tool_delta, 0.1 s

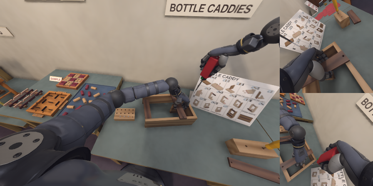R 347 268 409, 1 100 2, -53 -1 85, 36, tips 16 21 124, 21 73 125, 4 71 125, -12 69 121, -27 68 109. L 273 538 362, -2 100 -8, -100 -3 -5, 40, tips 15 -19 124, 21 -74 125, 4 -74 125, -12 -74 122, -28 -69 109. Base. Head 20 47. Camera 652, 0 73 68, 100 0 0

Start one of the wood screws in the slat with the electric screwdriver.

R508548519498499494485t502535488i500479494m500488495r500495499l500500500 L500500501500500500485t501481496i500510498m500507498r500502500l500500500 B500500500
